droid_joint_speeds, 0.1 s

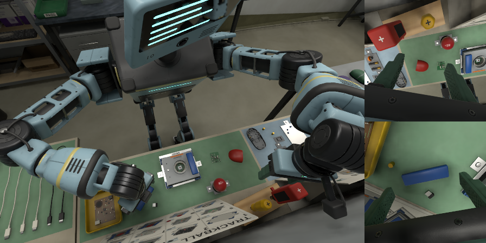R joints 140 42 -107 107 -80 81 18, 509 -198 59, 1 0 -100, -69 72 0, 107. L joints 151 21 -96 59 111 -106 15, 608 175 275, -1 -1 -100, -42 -91 1, 67. Torso joints 308. Base. Camera 639 -105 727, -50 17 -85, 29 96 3

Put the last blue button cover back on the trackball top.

[0.00, 0.00, 0.00, 0.00, 0.00, 0.00, 0.00, 0.03, -0.02, -0.03, 0.14, 0.27, 0.00, 0.00, -0.35, 0.39, 0.000, 0.000, 0.000, 0.00]
